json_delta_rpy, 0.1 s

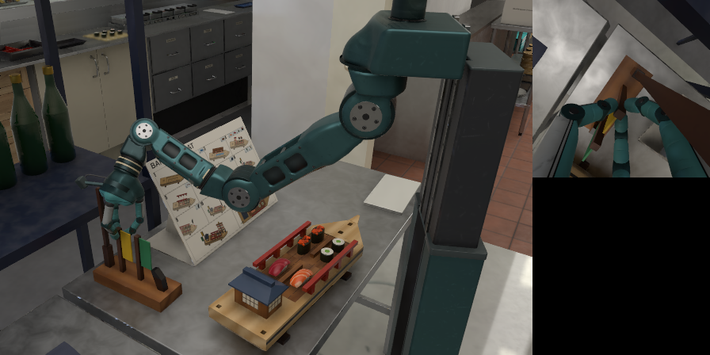R 631 17 154, 15 7 -99, -29 -95 -11, 11, tips 0 -14 152, 12 7 152, -12 7 153. Base. Camera 165 970 831, 11 -88 -46, -99 -13 2

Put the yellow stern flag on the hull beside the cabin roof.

{"arm": {"position": {"x": 0.3, "y": -0.5, "z": 2.5}, "grip": 0.00}}
